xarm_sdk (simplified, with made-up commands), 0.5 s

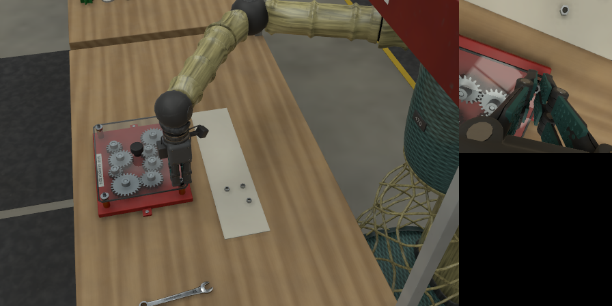R 821 -49 80, -1 0 -100, -7 100 0, 8. Base. Camera 904 878 1090, -16 -69 -71, -98 22 0
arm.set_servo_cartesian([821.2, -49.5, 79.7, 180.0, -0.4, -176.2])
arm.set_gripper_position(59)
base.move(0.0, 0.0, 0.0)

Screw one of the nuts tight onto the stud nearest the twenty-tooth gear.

arm.set_servo_cartesian([820.7, -48.5, 77.3, 180.0, -0.7, -234.7])
arm.set_gripper_position(40)
